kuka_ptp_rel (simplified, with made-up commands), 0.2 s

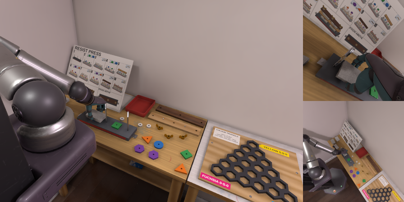R joints -78 76 -51 125 154 34 -87, 433 151 50, 1 0 -100, 100 0 1, 52, tips 15 13 124, 24 80 126, 6 80 125, -11 42 56, -22 42 51. Torso joints 799. Base. Camera -204 -398 700, 77 30 -56, 41 -91 8

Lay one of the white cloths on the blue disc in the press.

GRIP(54.7)
SET_thumb({thumb_x 0.0, thumb_y -7.1, thumb_z 0.0})
SET_index({index_x 0.1, index_y 5.2, index_z 0.1})
SET_middle({middle_x 0.8, middle_y 4.2, middle_z 0.0})
